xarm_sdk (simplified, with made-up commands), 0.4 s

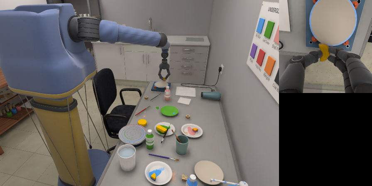R 909 -532 801, -1 0 -100, -13 99 0, 16, tips 0 -21 177, 15 18 178, -15 18 179. Base. Camera -871 -893 1605, 82 31 -48, 33 -94 -4
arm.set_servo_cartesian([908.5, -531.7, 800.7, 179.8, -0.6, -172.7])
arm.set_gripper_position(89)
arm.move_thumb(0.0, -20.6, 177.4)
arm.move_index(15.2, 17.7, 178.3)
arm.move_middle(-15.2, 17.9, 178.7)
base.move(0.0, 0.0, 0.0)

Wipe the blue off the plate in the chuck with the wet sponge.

arm.set_servo_cartesian([862.1, -513.3, 795.9, 179.9, -0.1, -162.7])
arm.set_gripper_position(7)
arm.move_thumb(0.0, -17.9, 176.8)
arm.move_index(15.2, 15.4, 177.6)
arm.move_middle(-15.2, 15.7, 177.3)
base.move(0.0, 0.0, 0.1)
